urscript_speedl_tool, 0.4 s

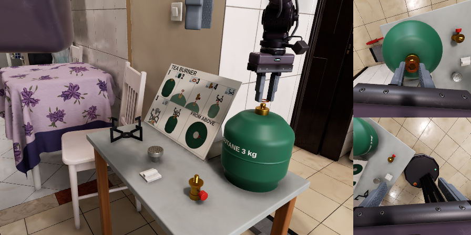R 36 -2 404, 0 100 0, -24 0 -97, 110. L 255 189 669, 0 100 0, -96 0 -29, 28. Camera 450, 1 36 93, 100 -4 0

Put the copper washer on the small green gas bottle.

speedl(in_tool([0.000, 0.000, 0.000, 0.00, 0.00, 0.00]), a=5) # right
rq_move(0) # right
speedl(in_tool([0.000, -0.001, 0.021, 0.00, 0.00, 0.00]), a=5) # left
rq_move(201) # left
